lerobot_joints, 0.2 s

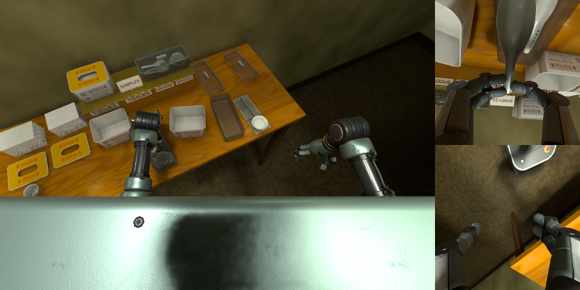R joints -11 31 110 31 -97 -60, 364 -360 146, 0 0 -100, 33 94 0, 87, tips 0 -53 146, 12 52 147, -12 51 147. L joints 1 -2 93 -24 -62 -52, 550 302 137, 53 33 -78, -55 84 -2, 5, tips 0 13 130, 12 -9 131, -12 -8 131. Torso joints 945. Base. Head 0 65. Camera 113 -1 834, 42 0 -91, 0 -100 0
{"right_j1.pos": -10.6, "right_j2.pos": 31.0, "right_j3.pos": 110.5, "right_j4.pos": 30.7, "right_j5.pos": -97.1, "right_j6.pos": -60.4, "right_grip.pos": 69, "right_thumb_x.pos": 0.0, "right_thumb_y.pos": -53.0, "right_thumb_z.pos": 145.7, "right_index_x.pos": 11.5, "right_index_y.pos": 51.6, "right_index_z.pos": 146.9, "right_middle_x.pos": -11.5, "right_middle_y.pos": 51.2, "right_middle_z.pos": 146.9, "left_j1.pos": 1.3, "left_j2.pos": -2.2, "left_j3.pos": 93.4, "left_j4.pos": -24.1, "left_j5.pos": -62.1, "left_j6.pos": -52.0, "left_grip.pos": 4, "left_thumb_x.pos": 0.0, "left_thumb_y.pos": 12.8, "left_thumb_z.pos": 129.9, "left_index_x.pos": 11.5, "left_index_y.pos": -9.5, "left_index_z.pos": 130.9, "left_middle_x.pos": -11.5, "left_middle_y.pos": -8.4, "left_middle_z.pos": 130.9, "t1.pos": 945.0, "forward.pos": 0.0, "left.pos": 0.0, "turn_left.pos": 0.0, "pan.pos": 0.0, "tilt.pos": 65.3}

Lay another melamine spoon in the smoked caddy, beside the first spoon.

{"right_j1.pos": -10.6, "right_j2.pos": 31.0, "right_j3.pos": 110.5, "right_j4.pos": 30.7, "right_j5.pos": -97.1, "right_j6.pos": -60.4, "right_grip.pos": 69, "right_thumb_x.pos": 0.0, "right_thumb_y.pos": -52.7, "right_thumb_z.pos": 145.7, "right_index_x.pos": 11.5, "right_index_y.pos": 52.0, "right_index_z.pos": 146.9, "right_middle_x.pos": -11.5, "right_middle_y.pos": 51.6, "right_middle_z.pos": 146.9, "left_j1.pos": 1.2, "left_j2.pos": -2.2, "left_j3.pos": 90.9, "left_j4.pos": -24.5, "left_j5.pos": -59.8, "left_j6.pos": -51.1, "left_grip.pos": 0, "left_thumb_x.pos": 0.0, "left_thumb_y.pos": 9.5, "left_thumb_z.pos": 127.7, "left_index_x.pos": 11.5, "left_index_y.pos": -6.5, "left_index_z.pos": 129.7, "left_middle_x.pos": -11.5, "left_middle_y.pos": -7.3, "left_middle_z.pos": 129.6, "t1.pos": 945.0, "forward.pos": 0.0, "left.pos": -0.1, "turn_left.pos": 0.0, "pan.pos": 0.0, "tilt.pos": 65.3}
